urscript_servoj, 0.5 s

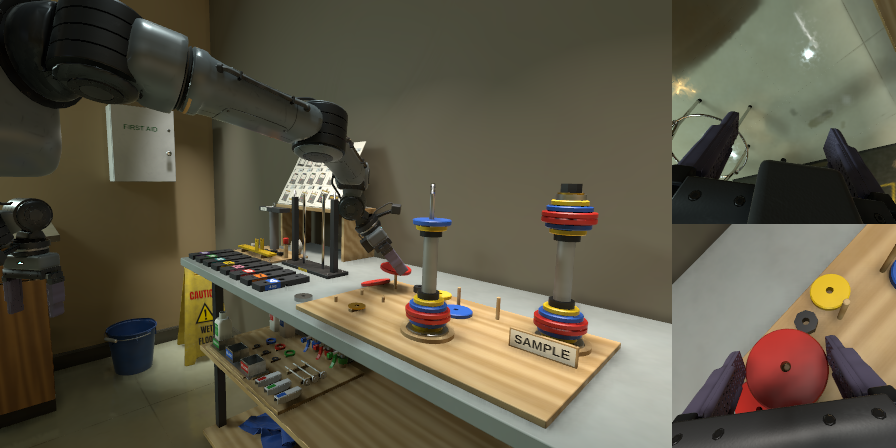R joints 74 47 -88 47 -61 -38 -15, 616 -626 84, 20 -59 -78, -98 -20 -9, 85. L joints -21 7 -18 131 -1 -109 20, 278 160 22, 0 0 -100, 0 -100 0, 94. Torso joints 484. Base. Camera -391 -611 309, 98 15 -12, 16 -99 1
servoj([1.2858, 0.8257, -1.5374, 0.8288, -1.0574, -0.6571, -0.2645]) # right
rq_move(24) # right
servoj([-0.3671, 0.1209, -0.3176, 2.2937, -0.0144, -1.9078, 0.3528]) # left
rq_move(0) # left
set_torso([0.484])
set_base([0.000, 0.000, 0.0000])

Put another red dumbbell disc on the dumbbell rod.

servoj([1.3961, 1.1258, -1.4710, 1.3220, -1.2902, -0.7326, -0.1963]) # right
rq_move(51) # right
servoj([-0.3665, 0.1213, -0.3187, 2.2926, -0.0147, -1.9073, 0.3543]) # left
set_base([0.000, 0.000, -0.0002])
